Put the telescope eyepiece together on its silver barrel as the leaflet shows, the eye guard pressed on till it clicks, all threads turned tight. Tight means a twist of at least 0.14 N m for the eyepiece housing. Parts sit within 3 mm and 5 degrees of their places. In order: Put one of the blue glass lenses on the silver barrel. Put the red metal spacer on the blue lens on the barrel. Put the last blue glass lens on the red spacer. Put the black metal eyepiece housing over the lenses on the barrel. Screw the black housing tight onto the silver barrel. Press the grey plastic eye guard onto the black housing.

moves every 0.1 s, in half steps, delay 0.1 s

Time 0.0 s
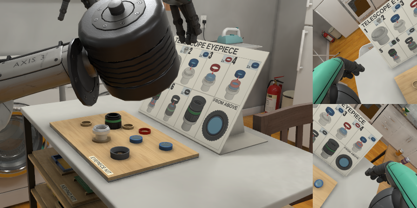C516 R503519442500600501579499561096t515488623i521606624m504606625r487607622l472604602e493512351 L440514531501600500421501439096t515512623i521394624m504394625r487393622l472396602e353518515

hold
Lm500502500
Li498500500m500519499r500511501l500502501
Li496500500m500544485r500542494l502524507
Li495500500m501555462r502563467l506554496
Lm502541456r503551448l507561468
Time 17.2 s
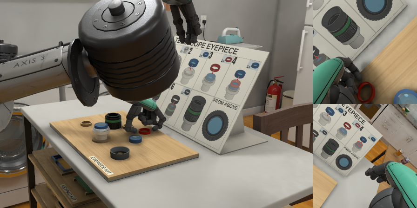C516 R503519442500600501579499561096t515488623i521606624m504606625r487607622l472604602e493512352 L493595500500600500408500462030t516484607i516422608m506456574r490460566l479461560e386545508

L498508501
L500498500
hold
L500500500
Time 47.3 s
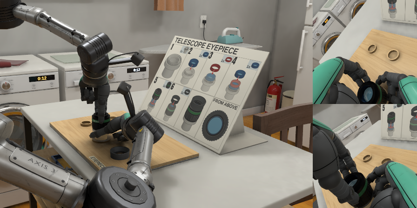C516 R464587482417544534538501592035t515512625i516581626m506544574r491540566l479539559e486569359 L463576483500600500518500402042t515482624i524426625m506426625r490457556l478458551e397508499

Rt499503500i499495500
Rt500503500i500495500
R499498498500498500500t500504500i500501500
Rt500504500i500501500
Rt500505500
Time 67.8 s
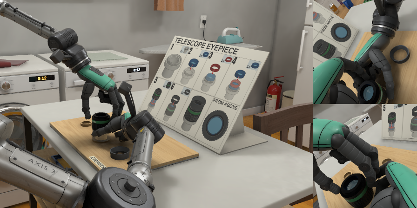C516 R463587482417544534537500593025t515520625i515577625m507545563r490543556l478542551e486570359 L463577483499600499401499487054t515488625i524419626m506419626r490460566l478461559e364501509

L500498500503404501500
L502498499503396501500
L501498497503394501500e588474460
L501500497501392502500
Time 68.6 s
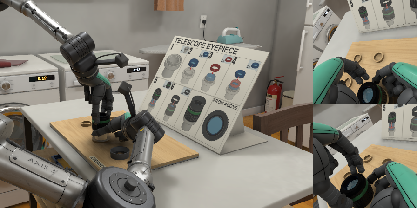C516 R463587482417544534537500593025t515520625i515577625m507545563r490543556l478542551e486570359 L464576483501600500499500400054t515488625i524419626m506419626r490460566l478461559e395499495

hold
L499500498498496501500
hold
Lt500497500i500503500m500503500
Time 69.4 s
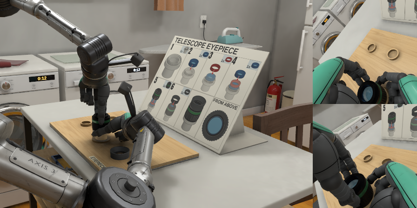C516 R463587482417544534538500593025t515520625i515577625m507545563r490543556l478542551e486570359 L463577482500600499518499402046t516484625i524423626m506424626r490460566l478461559e397500494

Li500501500m500502500
L497498499500508500500t501491499i500504499m500503499r500500499
L500500500500544500500t501480496i499507498m500506497r500500497l501500498e472484511
L500500500500584500500t502474494i499512497m500510496
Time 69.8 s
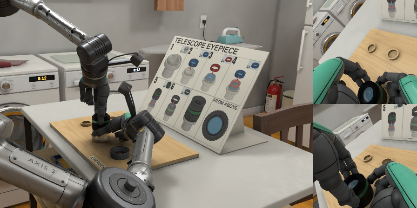C516 R464587482417544534537500593025t515520625i515577625m507545563r490543556l478542551e486570359 L463577482500600500512500401043t516484625i524425626m506426625r490460565l478461559e394498495

L498500501500604500500t501477495m500510497r500500497l501500497
L498500501499608498500t501477495i499514498m500511498r500500497e413504549
L500500500499608498500m500511497l500500498
L500500500499608498500r500500497l500500498e410524544
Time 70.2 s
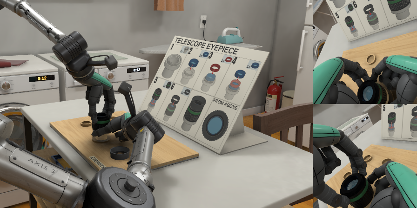C516 R464587482417544534538500593025t515520625i515577625m507545563r490543556l478542551e486569359 L463577483499600500433500426041t516482624i525425626m506426625r491460561l479461556e377499504

L500502500497604499500
L499502498497600499500i498513497r500500497l500499498
L499502498499592498500
L499500498499584498500r499499498l500499498
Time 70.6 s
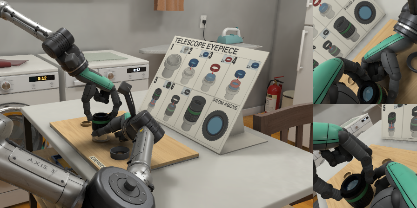C516 R463587482417544534538500593026t515520625i515577625m507545563r490543556l478542551e486569359 L463577482499600501402499482041t515482624i524425626m506426625r491460559l479460553e363506511

L500500500497580499500e483550519
L500500500497580499500e495578524
L500500500497582499500r500499499l500499499e509592520
L498500501499588498500e529582511
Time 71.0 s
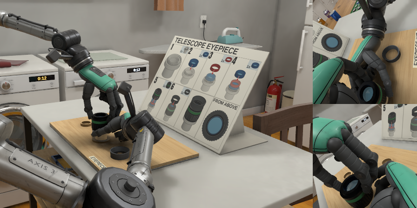C516 R463587482417544534538500593026t515520625i515576625m507545563r490543556l478542551e486570359 L463577482500600501408500540041t515482624i524426625m506426625r490459557l478459552e362520515

L499500498499598498500
L498502497500606500500t503476494r500498499
L499500498500608500500e588518480
L499500498500610500500
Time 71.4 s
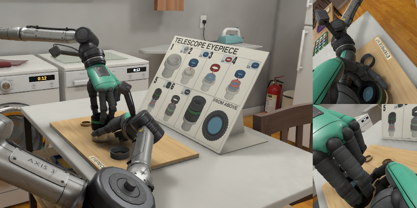C516 R463586482417544534538500593026t515520625i515576625m507545563r490543556l478542551e486570359 L463577482501600501458500591041t515482624i524426625m506427625r490457556l478458551e376529514

L499500498500610500500
L499500498500608500500e598494454
L499500498500608500500
L499500498503610501500e581484445
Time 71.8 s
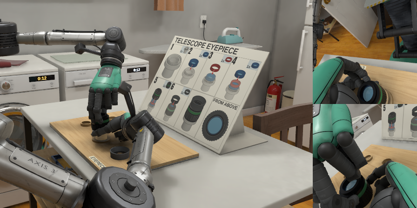C516 R463587482417544534538500593026t516520625i515576625m507545563r490543556l478542551e486569359 L463577482502600499536500593041t516482624i524426625m506427625r490457556l478458551e395529505

L499500498503610501500e572466444
L498498501503588501500e548454455
L498498501504546503500
L497498502504514503500
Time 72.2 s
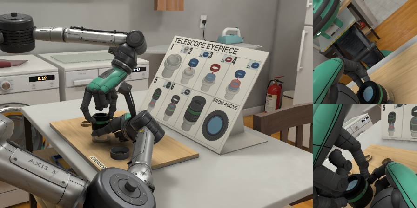C516 R464587482417544534537500593026t516520625i515576625m507545563r490543556l478542551e486570359 L463577482501600498587500549041t516483624i524426625m506427625r490457556l478458551e405523496

hold
Lt500476495m500509498
Lt500486498i499507499m500505499
Lt500499500i500501500m500501500
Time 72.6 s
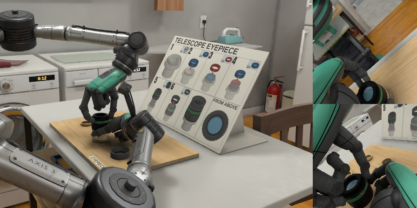C516 R463587482417544534537500593026t516520625i515576625m507545563r490543556l478542551e486570359 L463577482501600498588500547041t516483624i524426625m506427625r490457556l478458551e405523496

Lt500501500i500499500m500499500
Lt500501500i500498500m500498500
Lt500501500i500497500m500497500
Lt501501500i500497500m500497500
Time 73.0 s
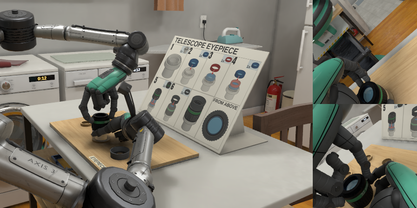C516 R463587482417544534538500593026t515520625i515576625m507545563r490543556l478542551e486570359 L463577482500600499588500547047t516486624i524424625m506425625r490457556l478458551e405523496

L501500502500480500500t500504500i500495500m500494500r500501502l500501501
L501498502500438500500r500502506l500500503
L501500502503406501500t499501500r500501504l500501503e447500541
L499500503501394502500t499499500r500503504l501503504
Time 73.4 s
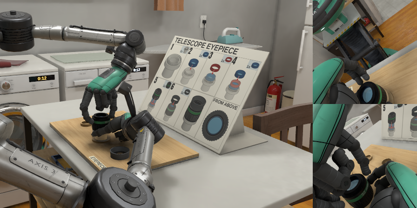C516 R464587482417544534538500593026t515520625i515576625m507545563r490543556l478542551e486570359 L463577482500600500564500577055t516489624i524419625m506419625r490458560l478459554e400524501

L499498503500390500500r500502504l501502504e418494553
L501498502500390500500l501501503
L500496500500390500500e403486543
L498498501500390500500r500500502l500500502
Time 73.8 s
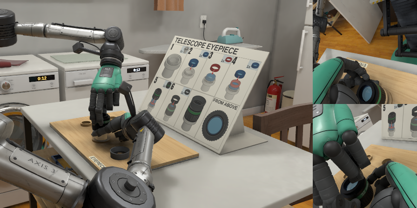C516 R463587482417544534538500593026t515520625i515576625m507545563r490543556l478542551e486570359 L463577483499600501489499599054t515488624i524419625m506419625r490461564l479461558e382522511

L498498501499390498500e402474525
L500498500499392498500r500499501
L500498500499398498500r500499501e432454502
L500498500499408498500
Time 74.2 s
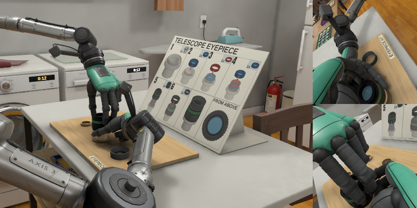C516 R463587482417544534537500593026t515520625i515577625m507545563r490543556l478542551e486570359 L463577483499600500422499562054t515488624i524419625m506419625r490460566l479461559e365515514

L499498498501418497500
L499498498502424499500
L499498498502426499500
L500498500501428502500e508474489
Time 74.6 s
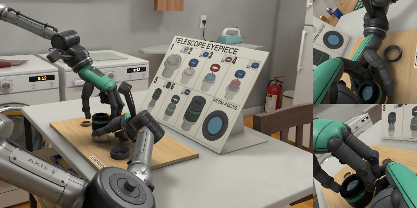C516 R463587482417544534537500593026t515520625i515577625m507545563r490543556l478542551e486570359 L463577483500600499400500503054t515488624i524419625m506419625r490460566l479461559e362502510

L499500498501420502500e520512503
L500500500503408501500
L500498500503398501500
L502498499503394501500
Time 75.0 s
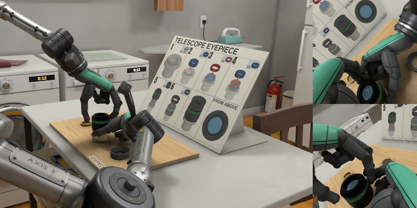C516 R463587482417544534537500593026t515520625i515577625m507545563r490543556l478542551e486570359 L463577483499600499416499446054t515488624i524419625m506419625r490460566l479461559e370502508

L502500499503392501500e594474454
L501500497503390501500
L501498497504390503500e594492447
L500498496502392503500
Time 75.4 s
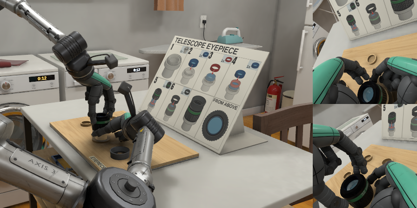C516 R463587482417544534537500593026t515520625i515577625m507545563r490543556l478542551e486570359 L463577483501600499480500402054t515488624i524419625m506419625r490460566l479461559e389498499

L498498497502416503500
L498500497499458503500
hold
hold
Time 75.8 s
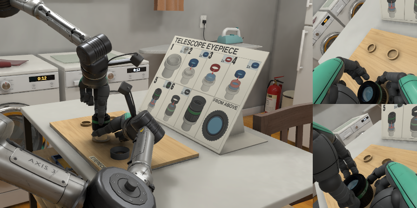C516 R463587482417544534537500593026t515520625i515577625m507545563r490543556l478542551e486569359 L463577482500600499518499402054t515488624i524419625m506419625r490460566l479461559e397500494

hold
Lt500495500i500505500m500505500
hold
Lt500495500i500505500m500505500
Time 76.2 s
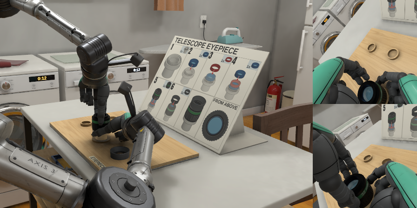C516 R464587482417544534538500593026t515520625i515577625m507545563r490543556l478542551e486569359 L463577482500600499518499402047t515485624i524423625m506423625r490460566l479461559e397500494

Lt500496500i499505500m500505500
Lt500501500i499501500m500505500
L500500500500508500500t500497500i499502500m500502500
L500500500500544500500t501487498i500506499m500504498r500500498l500500499e473488513
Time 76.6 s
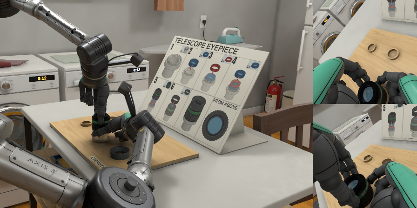C516 R464587482417544534537500593026t515520625i515576625m507545563r490543556l478542551e486569359 L463577482500600499516499401045t515485625i523424626m506426626r490460566l479461559e396500494

Rt501519495 L498500501500584500500t501478496i499510498m500508497r500500497l501500497
L498500501498604501500t501476495i499512498m500510497e425492542
L498500501498608501500t501476495i499513498m500511497r500500497l501499497
L500500500498608501500r500500497e410516548
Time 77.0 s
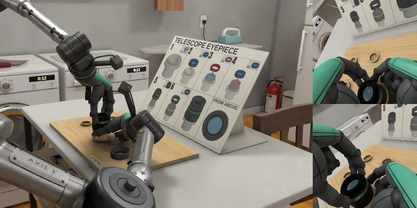C516 R463587482417544534538500593025t515520624i515577625m507545563r490543556l478542551e486569359 L463577483498600500441499419041t516482624i524425626m506426625r490460562l479460556e382499502

L500500500497608499500l500500498e410526544
L500500500497604499500r500500497l500500498
L498500501497600499500e432532529
L497500499497594499500i498513497r500499497l500499498
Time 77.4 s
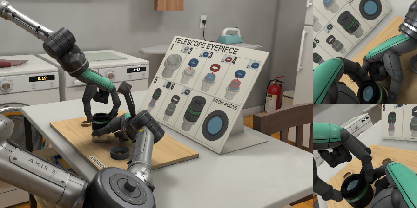C516 R463587482417544534538500593026t515520624i515577625m507545563r490543556l478542551e486570359 L463577483497600501404498474041t516482625i524425626m506426625r490460559l479460554e366504510

L497500499497586499500
L500500500497582499500e482558521
Re501500502 L500500500497582499500r499499498l500499499e498584524
L500500500497584499500e511594519
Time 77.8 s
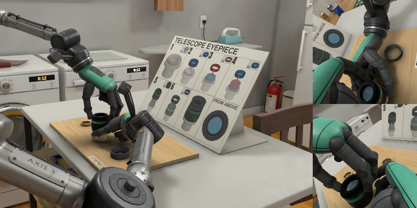C516 R463587482417544534538500593026t515520624i515576625m507545563r490543556l478542551e486570359 L463577483499600502406498535041t515482625i524425625m506426625r490459557l479459552e362516514

L498500501498592501500
L498500501498602501500
L500500500498608501500t501477494r500498499l500499499
L500500500498608501500
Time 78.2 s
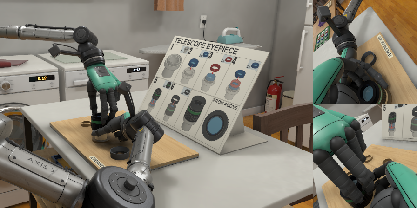C516 R463587482417544534538500593025t515520624i515577625m507545563r490543556l478542551e486569359 L463577483499600502453498588041t515482625i524425625m506426625r490458556l478458551e372528514

L500500500500608500500
L499500498500610500500e595500460
L499500498500610500500e595486453
L500500500500608500500
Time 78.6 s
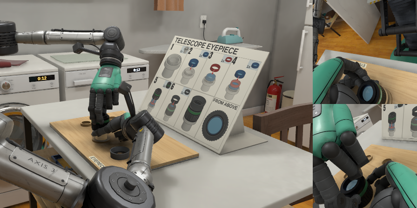C516 R463587482417544534538500593025t515520624i515577625m507545563r490543556l478542551e486569359 L463577483502600501531499595041t515482624i524425625m506426625r490457556l478458551e392529507

L500500500501608502500e575488446
L499500498503608501500e562464447
L497498499503580501500e542458460
L498498501503536501500
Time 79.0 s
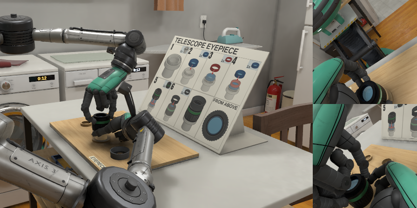C516 R464587482417544534538500593025t515520624i515577625m507545563r490543556l478542551e486569359 L463577482502600500586499551041t515482624i524425625m506426625r490457556l478458551e405524497

hold
hold
hold
hold
